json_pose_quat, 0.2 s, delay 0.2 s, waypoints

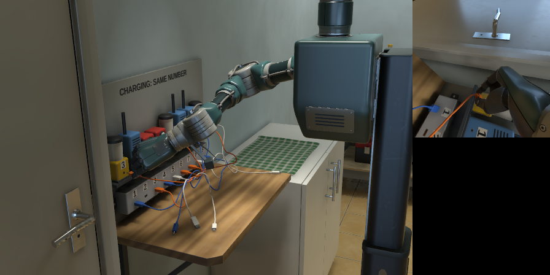R 542 116 180, 76 -14 -63, 19 98 1, 0, tips 13 37 124, 17 57 126, 6 45 62, -10 42 56, -22 42 51. Base. Camera -146 1043 625, 43 -85 -29, -90 -44 -3
{"arm": {"position": [0.542, 0.116, 0.180], "rotation": [0.428, 0.088, 0.899, -0.037], "gripper": 0.000, "thumb": [0.013, 0.037, 0.124], "index": [0.017, 0.057, 0.126], "middle": [0.006, 0.045, 0.062], "ring": [-0.010, 0.042, 0.056], "little": [-0.022, 0.042, 0.051]}, "base": [0.000, 0.000, 0.000]}

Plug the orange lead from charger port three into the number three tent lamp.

{"arm": {"position": [0.542, 0.117, 0.180], "thumb": [0.018, 0.063, 0.113], "index": [0.021, 0.030, 0.113], "middle": [0.006, 0.045, 0.063], "ring": [-0.010, 0.041, 0.057], "little": [-0.022, 0.042, 0.050]}}
